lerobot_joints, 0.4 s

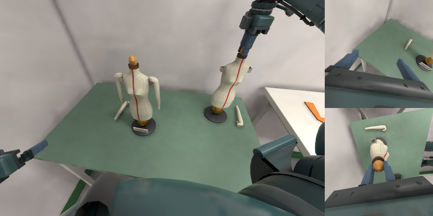R joints 118 62 -101 61 -85 108 114, 479 -520 1103, 0 0 -100, -90 43 0, 27. L joints -9 31 13 136 -149 71 10, 442 314 927, 82 -8 -57, -9 -100 1, 110. Torso joints 370. Base. Head -21 45. Camera 105 -29 1301, 66 -25 -71, -36 -93 0
{"right_j1.pos": 117.8, "right_j2.pos": 62.3, "right_j3.pos": -101.3, "right_j4.pos": 61.5, "right_j5.pos": -85.1, "right_j6.pos": 107.9, "right_j7.pos": 114.3, "right_grip.pos": 25, "left_j1.pos": -9.3, "left_j2.pos": 30.8, "left_j3.pos": 13.2, "left_j4.pos": 136.5, "left_j5.pos": -149.1, "left_j6.pos": 71.2, "left_j7.pos": 10.5, "left_grip.pos": 100, "t1.pos": 370.3, "forward.pos": 0.0, "left.pos": 0.0, "turn_left.pos": 0.0, "pan.pos": -21.0, "tilt.pos": 44.9}

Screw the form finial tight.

{"right_j1.pos": 117.6, "right_j2.pos": 62.5, "right_j3.pos": -100.8, "right_j4.pos": 61.9, "right_j5.pos": -85.4, "right_j6.pos": 107.7, "right_j7.pos": 131.5, "right_grip.pos": 34, "left_j1.pos": -9.3, "left_j2.pos": 30.8, "left_j3.pos": 13.2, "left_j4.pos": 136.5, "left_j5.pos": -149.2, "left_j6.pos": 71.2, "left_j7.pos": 10.5, "left_grip.pos": 100, "t1.pos": 370.4, "forward.pos": -0.2, "left.pos": -0.2, "turn_left.pos": 0.0, "pan.pos": -20.9, "tilt.pos": 44.9}
